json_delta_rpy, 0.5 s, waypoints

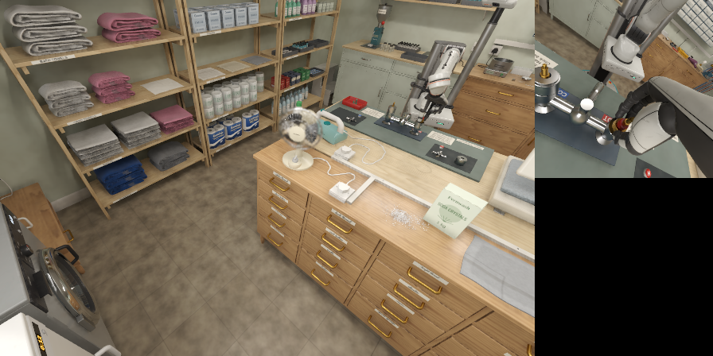R 577 -102 984, 0 -1 -100, -92 39 -1, 24, tips 21 43 176, 34 89 178, 8 89 177, -15 61 80, -31 59 72. Base. Camera 2167 -426 1662, -69 -29 -66, -40 91 2

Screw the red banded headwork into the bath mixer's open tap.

{"arm": {"position": {"x": -0.2, "y": -0.4, "z": 0.3}, "rotation": {"roll": 0.6, "pitch": -0.3, "yaw": -16.6}, "grip": 0.07, "thumb": {"thumb_x": 1.8, "thumb_y": 21.3, "thumb_z": -6.7}, "index": {"index_x": -1.5, "index_y": -10.1, "index_z": -2.8}, "middle": {"middle_x": 0.6, "middle_y": -8.1, "middle_z": -3.5}, "ring": {"ring_x": -0.3, "ring_y": 0.4, "ring_z": -0.4}, "little": {"little_x": 0.7, "little_y": -0.4, "little_z": 0.4}}}
